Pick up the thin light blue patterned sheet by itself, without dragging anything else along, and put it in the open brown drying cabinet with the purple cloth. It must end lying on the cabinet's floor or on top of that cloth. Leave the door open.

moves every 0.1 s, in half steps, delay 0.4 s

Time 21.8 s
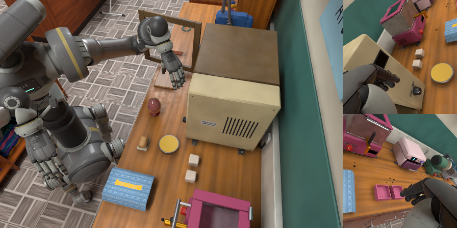C554 R416652313500600500552500415081t513490603i518589604m503590605r489590602l476588586e342619283 L497661402500600500448500586081t513510603i518411604m503410605r489410602l476412586e457671471

hold
R498492502 L498492502
R497472505498500498500e490474514 L499476504498500498500e505496493
R497454505e480452526 L499458504e508484488
R497444507498500498500e475444531 L497446505498500498500e511466492
R498450502e479450528 L496448503e511458494
R503458495e480454526 L501456496e509460496
R503464493502500502500e482458524 L503462495502500502500e508462497
R502472498e484464521 L502470498e504464497
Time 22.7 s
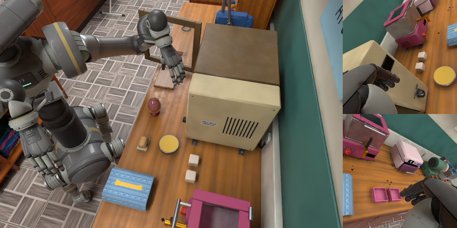C554 R416644314501600499552498415081t513490603i518589604m503590605r489590602l476588586e340613286 L496654403501600498448502586081t513510603i518411604m503410605r489410602l476412586e458670469

R502486498502500502500e487474517 L502482498502500500500e497476496
R503500495 L503498495502500502500e499494492
hold
R502502498 L502502498500500500500
hold
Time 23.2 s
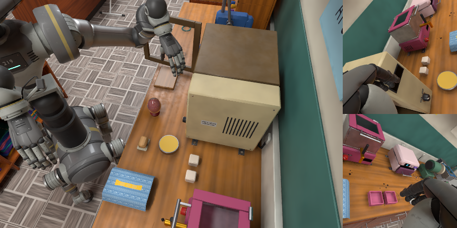C554 R416634314500600500552500415081t513490603i518589604m503590605r489590602l476588586e335599294 L496643403500600500448501586081t513510603i518411604m503410605r489410602l476412586e460658468

hold
L488508492494500499500t500497501i500503501m500503500r500503500l500502501e488506510
L478522480488502500500t500494501i500506501m500507500r500507500l500505503e477516516
L464532470482506501500t500491501i500509501m500510500r500510500l500507504e465536510
L456540461476506502500t500494501i500504501m500502500r500505500l500505502e457554498
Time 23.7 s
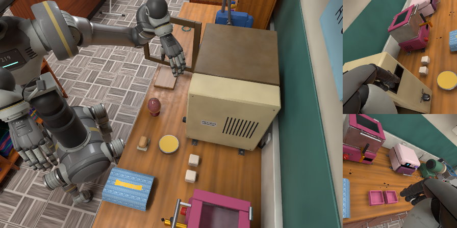C554 R416634313500600500552500415081t513490603i518589604m503590605r489590602l476588586e335600294 L497644402500600500448500586081t513510603i518411604m503410605r489410602l476412586e460658467

R500500500 L450548448472508503500t500481502i500510501m500505500r500504500l500504502
L448552438472510503500t500499500i500501500m500502500l501500500
L449552432472510501500t500495500i500501500m500502500r500502500l500501500
L453550429474512501500t501482498i500507500m500506500
L460546424478514502500t500504499i500500499m500501500
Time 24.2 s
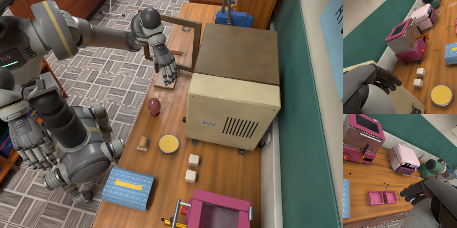C554 R416634313500600500552500415081t513490603i518589604m503590605r489590602l476588586e335599294 L487653392498598482452515587068t513500605i518420606m503418605r490419602l477419589e450669468

L465542417482514503500t500493500i500505500m500504500
L472540414484514503500t499514499i500495499m500498500l500501501
L476536411488514502500
L477532409494518499500t500509499e516518442
L477530407499520496500l500499500
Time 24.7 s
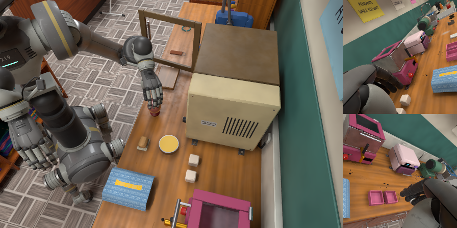C554 R416634313500600500552500415081t513490603i518589604m503590605r489590602l476588586e335599294 L476665374494593463461532586053t513490605i518425606m503423605r490421602l477421589e440681463

L475526405505522495500
L475522409511524492500
L477518419516526489500
L479512429520524488500
L481508438522522488500
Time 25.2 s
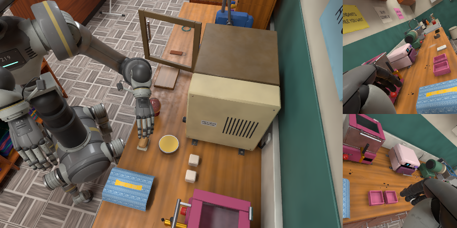C554 R416634313500600500552500415081t513490603i518589604m503590605r489590602l476588586e335599294 L468675346487591460478536590065t513500604i518422605m503422605r490421602l477420590e445686445

L482508446522522486500
L483516448522522486500
L480530447522522486500e509488425
L478550445520522488500
L478566447518520489500
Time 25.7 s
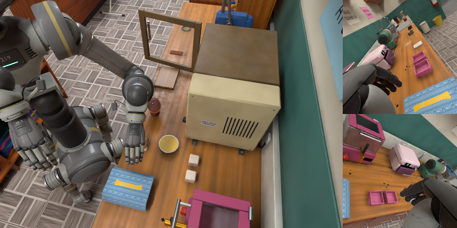C554 R416634313500600500552500415081t513490603i518589604m503590605r489590602l476588586e335599294 L463678329490597479500521598066t513500604i518422605m503421605r490421602l477420590e455681429

L485568460511514492500
L489558475506508497500
L494542487
L497528492500502498500
L499516496
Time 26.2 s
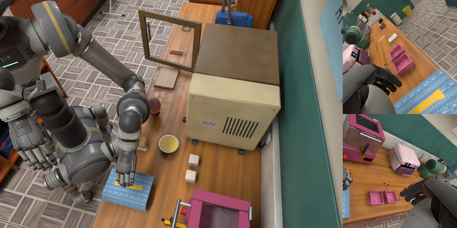C554 R416634313500600500552500415081t513490603i518589604m503590605r489590602l476588586e335599294 L458691316499600498521502598066t513500604i518422605m503421605r490421602l477420590e457678411

hold
hold
hold
L500506500500500502500
L502518500
